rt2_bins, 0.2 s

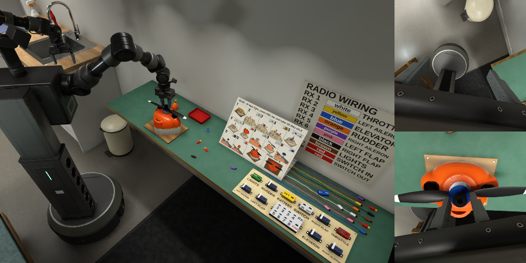R 95 -699 174, 0 0 -100, -53 -85 0, 36. L 484 -41 289, 0 0 -100, 0 -100 0, 110. Base. Camera -1130 -758 1113, 72 -8 -69, -10 -99 0

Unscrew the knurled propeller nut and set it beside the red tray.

0 128 128 128 128 128 39 171 128 128 128 128 128 128 0 128 128 128
